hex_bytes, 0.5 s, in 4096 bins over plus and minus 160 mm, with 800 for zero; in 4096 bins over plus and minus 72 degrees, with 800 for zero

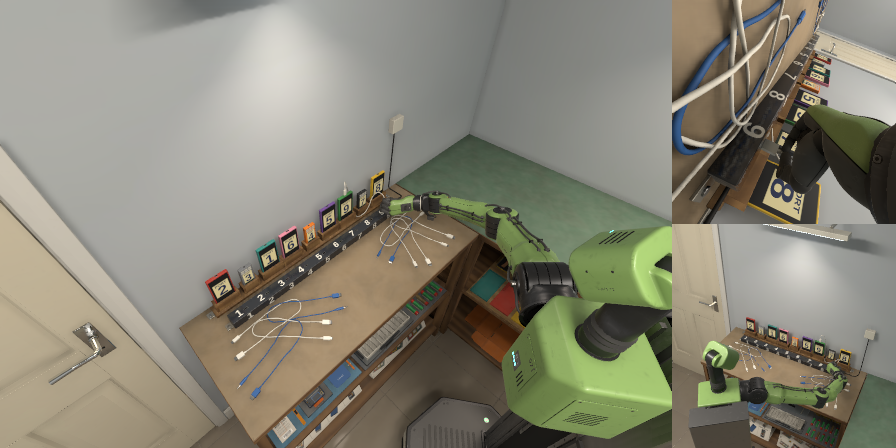R 171 972 1070, -56 28 78, -81 2 -59, 0, tips 17 39 106, 19 53 107, 6 44 65, -10 41 60. Base. Camera 1041, -2 72 70, 100 3 0

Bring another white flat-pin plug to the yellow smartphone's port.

8017FF7FA7FC8057FFE6A7FD7A580A7EF85780D8017FB8348017F482D800800800
